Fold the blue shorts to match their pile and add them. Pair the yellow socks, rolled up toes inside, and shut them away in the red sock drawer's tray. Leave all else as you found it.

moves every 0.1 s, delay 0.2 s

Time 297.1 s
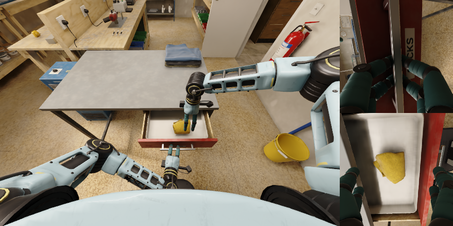C555 R525621328500600501497501400111t519434631i519566631m481566631r481434631e586536297 L506653298514537592494593463000t519506629i519497629m481497629r481506630e433604274 E500555

R531483490e526492481
R530486491499502499500e524492481
R528489491
R526491492499502499500
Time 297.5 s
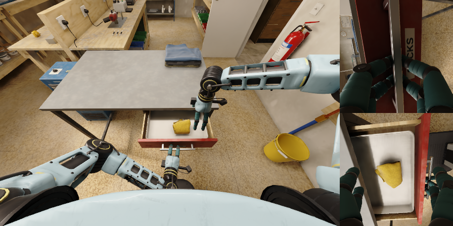C555 R536614325499600501494501400111t519434631i519566631m481566631r481434631e597532290 L506653298514537592494593463000t519506629i519497629m481497629r481507630e433604274 E500555

R522493493
R519495494
R516496495500501500500
R514497495
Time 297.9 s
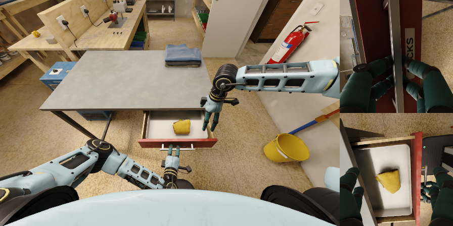C555 R545612322500600500492500400111t519434631i519566631m481566631r481434631e606531282 L506653298514537592494593463000t519506629i519497629m481497629r481506630e433604274 E500555

R509498496
hold
hold
hold
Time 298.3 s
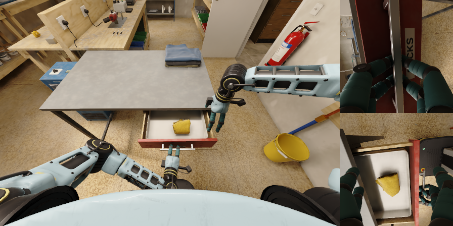C555 R549611321499600500491500400111t519434631i519566631m481566631r481434631e609532279 L506653298514537592494593463000t519506629i519497629m481497629r481506630e433604274 E500555

L499500502
L499500506
L499500510
L499500513
L499500514
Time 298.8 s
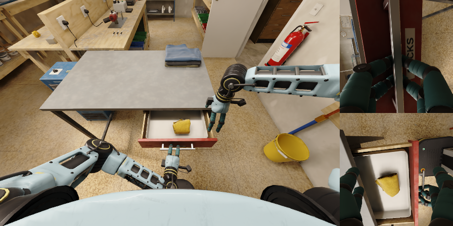C555 R549611322500600500491500400111t519434631i519566631m481566631r481434631e609532280 L506653300514537592494593463000t519506629i519497629m481498628r481507631e433604275 E500555

L499500515
L499500517
L499499519
L499499521
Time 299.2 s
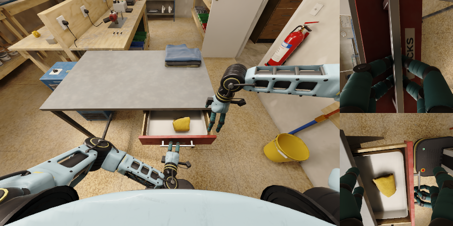C555 R549611322500600500491500400111t519434631i519566631m481566631r481434631e609532280 L506653304514537592494593463000t519506629i519497629m481498628r481507631e432603276 E500555

L499499523
L499499525e498492510
L499499526e499491511
L499499527
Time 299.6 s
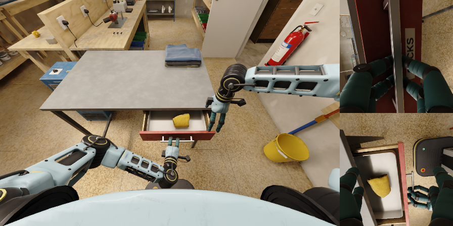C555 R549611322500600500491500400111t519434631i519566631m481566631r481434631e609532280 L506653311514537592494593463000t519506629i519497629m481498628r481507631e431601277 E500555

L499499528
L499499529
L499499528
L499499528
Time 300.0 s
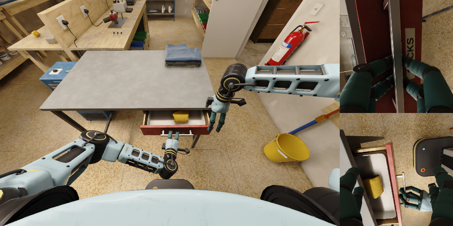C555 R549611321500600500491500400111t519434631i519566631m481566631r481434631e609532279 L506653322514537592494593463000t519506629i519497629m481498628r481507631e430598281 E500555

L499499527e501492508
L500499526e502491508
L500499525e502492508
L500499523e502494506
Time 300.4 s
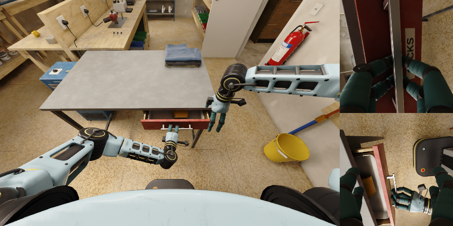C555 R549611321500600500491500400111t519434631i519566631m481566631r481434631e609532279 L506653330514537592494593463000t519506629i519497629m481498628r481507631e430597282 E500555

L499499521e502495505
L499499519
L499499517
L500499515
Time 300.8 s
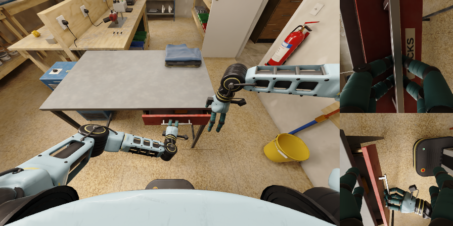C555 R549611321500600500491500400111t519434631i519566631m481566631r481434631e609532279 L506653339514537592494593463000t519506629i519497629m481498628r481507631e432594285 E500555

L500499513
L500499511
L500499510
L500499508
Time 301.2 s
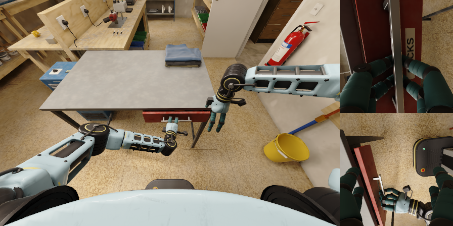C555 R549611321500600500491500400111t519434631i519566631m481566631r481434631e609532279 L506653343514537592494593463000t519506629i519497629m481498628r481507631e432594285 E500555

L500499507
L500499506
L500499505
L500499504
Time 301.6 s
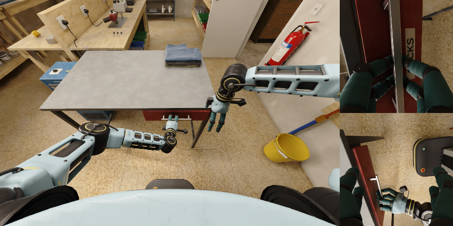C555 R549611321500600500491500400111t519434631i519566631m481566631r481434631e609532279 L506653346514537592494593463000t519506629i519497629m481498628r481507631e433593286 E500555

L500499503
L500499503
hold
hold
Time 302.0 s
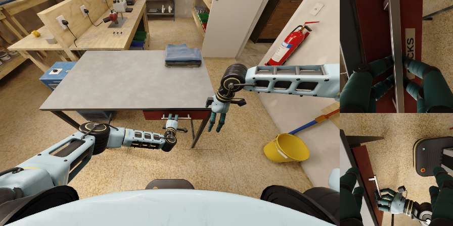C555 R550611321500600500491500400111t519434631i519566631m481566631r481434631e609532279 L506653348514537592494593463000t519506629i519497629m481498628r481507631e433593286 E500555

hold
L500499500
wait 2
Lt500490495i500515491m500515491r500480488
Lt500503501i500495502m500494502r500502500
Lt500516502i500483502m500482503r500514500
Lt500520502i500477502m500475503r500519500
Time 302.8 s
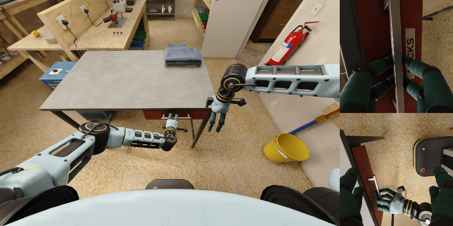C555 R549611321500600500491500400111t519434631i519566631m481566631r481434631e609532279 L506653348514537592494593463000t519507629i519497629m481498628r481508631e433593286 E500555

L499500500i500480501m500473503
Lm500472503r500510500
Lt500503500i500491501m500472503
Li500493501m500472503r500502500
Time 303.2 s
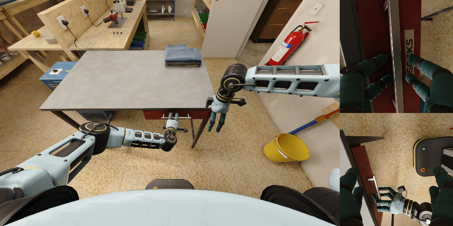C555 R549611321500600500491500400111t519434631i519566631m481566631r481434631e609532279 L506653348515537592494593463032t519526631i519478631m481487628r481525631e433593286 E500555

Li500493501m500471503
Lm500471503
Lm500470503
Li500495500m500469503
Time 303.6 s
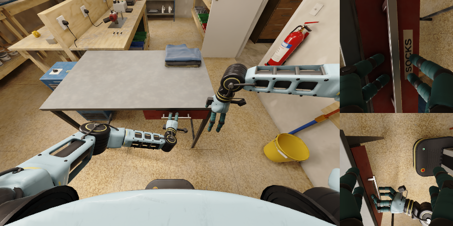C555 R549611322500600500491500400111t519434631i519566631m481566631r481434631e609532280 L506653348515537592494593463039t519528631i519473631m481480627r481528631e433593286 E500555

Li500496500m500468503
Lm500466503
Lm500465503
L498498505m500464503
L499498505i500502500m500463502
L499498505i500503500m500463502
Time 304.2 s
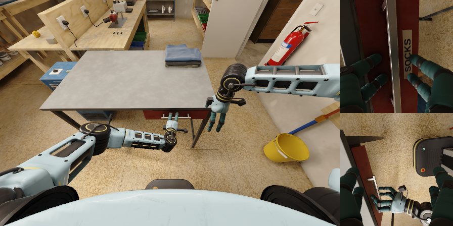C555 R549611322500600500491500400111t519434631i519566631m481566631r481434631e609532280 L506653347514537592494593463043t519528631i519469631m481478628r481528631e433593286 E500555

L499498505i500503500m500463501
L499498505i500502500
L498498504m500464500
L498498503i500501500
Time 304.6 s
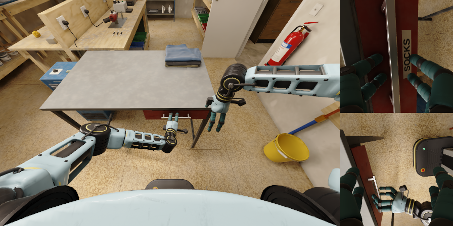C555 R549611322500600500491500400111t519434631i519566631m481566631r481434631e609532280 L506653347514537592494593463041t519528631i519471631m481475630r481528631e433594286 E500555

L498497501m500465499
L498496499e497495504
L497495497m500468498
L497494494m500474498
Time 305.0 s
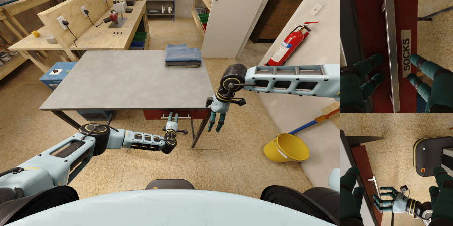C555 R549611322500600500491500400111t519434631i519566631m481566631r481434631e609532280 L506653345514537592494593464040t519528631i519471631m481468632r481528631e433594286 E500555

L497495494m500481498
Lm500494500
Lm500498500
Lm500502500
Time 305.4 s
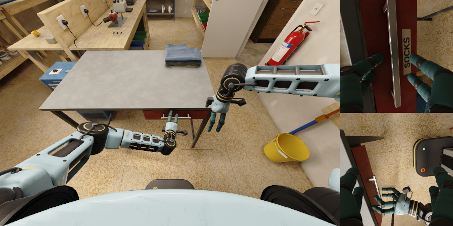C555 R549611321500600500491500400111t519434631i519566631m481566631r481434631e609532279 L505651343515537592494593463040t519528631i519472631m481453632r481528631e431593286 E500555

Lm500505500
Lm500509500
Lm500514499
Lm500514499
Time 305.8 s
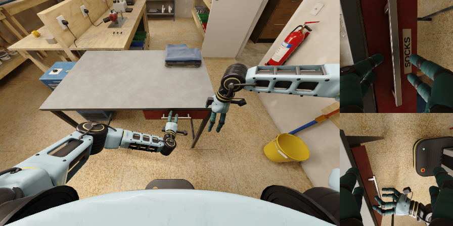C555 R549611321500600500491500400111t519434631i519566631m481566631r481434631e609532279 L505651343515537592494593463040t519528631i519472631m481456632r481528631e431593286 E500555

L499500498
hold
hold
hold
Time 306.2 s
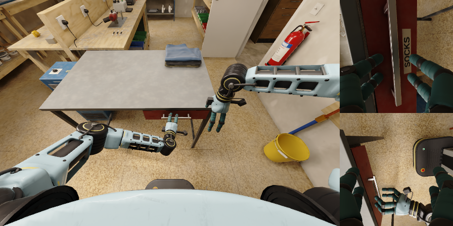C555 R549611321500600500491500400111t519434631i519566631m481566631r481434631e609532279 L505651343515537592494593463040t519528631i519472631m481470631r481528631e431593286 E500555

L498497493t500506500i500495500m500495500r500506500
L497494486t500518500i500483500m500483500r500518500
L495490480t500528500i500472500m500472500r500529500
L494488477499500500500t500523500i500475500
L492486476496499500500t500513499m500485499e488495500
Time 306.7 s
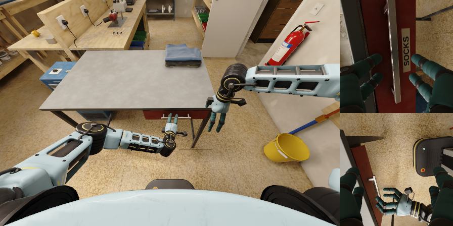C555 R549611321500600500491500400111t519434631i519566631m481566631r481434631e609532279 L505650341515537592494593463052t519535632i519466631m481466632r481534631e430593285 E500555

L492484474493498501500e488494501
L490482474491497501500e487493501
L490481473491497501500e486494500
L488479474491497501500e486494500
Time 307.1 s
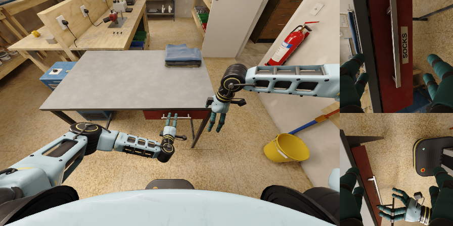C555 R549611321500600500491500400111t519434631i519566631m481566631r481434631e609532279 L503646332514541590494591459098t519558631i519443631m481443631r481557631e425592285 E500555

L487479475491497501500e487494500
L487480477491497502500
L487481479492497502500
L488483482493497501500
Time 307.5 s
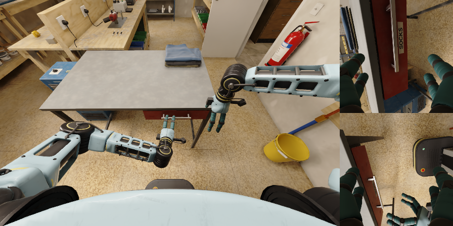C555 R549611321500600500491500400111t519434631i519566631m481566631r481434631e609532279 L499640323511551585494586449100t519558631i519442631m481442631r481557631e420590285 E500555

L490484485494498501500
L491486488494498501500
L492488490495498501500
L493490492
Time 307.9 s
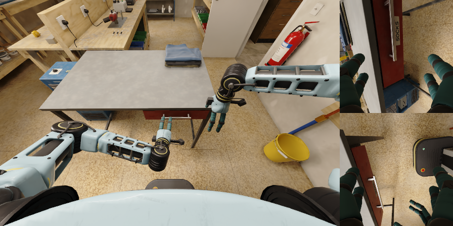C555 R549611321500600500491500400111t519434631i519566631m481566631r481434631e609532279 L495633316508559580495580441100t519558631i519442631m481442631r481557631e416588285 E500555

L494492493498499500500
L496495495498499500500
hold
hold
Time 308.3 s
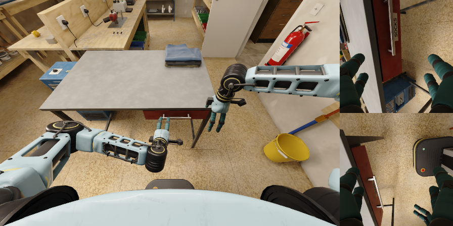C555 R549611321500600500491500400111t519434631i519566631m481566631r481434631e609532279 L492630313506563577495577437100t519558631i519442631m481442631r481557631e414587284 E500555

hold
hold
hold
hold
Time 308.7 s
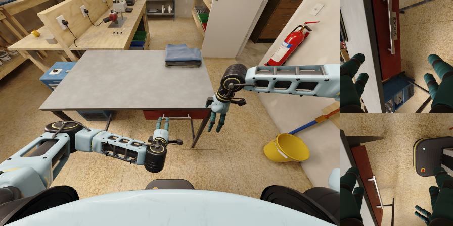C555 R549611321500600500491500400111t519434631i519566631m481566631r481434631e609532279 L492629313506564576495577436100t519558631i519442631m481442631r481557631e414587284 E500555

hold
hold
hold
hold
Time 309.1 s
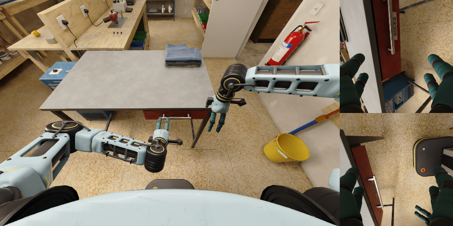C555 R549611321500600500491500400111t519434631i519566631m481566631r481434631e609532279 L492629313506564576495577436100t519558631i519442631m481442631r481557631e414587284 E500555

hold
hold
hold
hold
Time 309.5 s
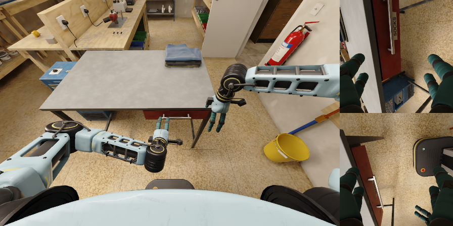C555 R549611321500600500491500400111t519434631i519566631m481566631r481434631e609532279 L492629313506564576495577436100t519558631i519442631m481442631r481557631e414587284 E500555

done
